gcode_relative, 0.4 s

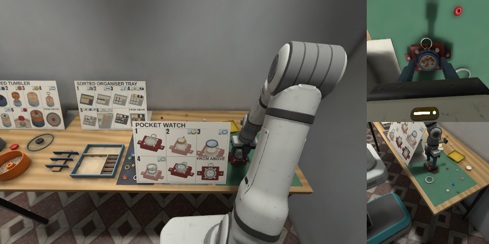R 449 -162 47, -1 0 -100, -5 -100 0, 58. Base. Camera 6 146 716, 72 -3 -69, -5 -100 0

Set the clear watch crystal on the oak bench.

G91 G1 X0.2 Y0.2 Z-0.4 A0.0 B0.0 C0.0 S42.6
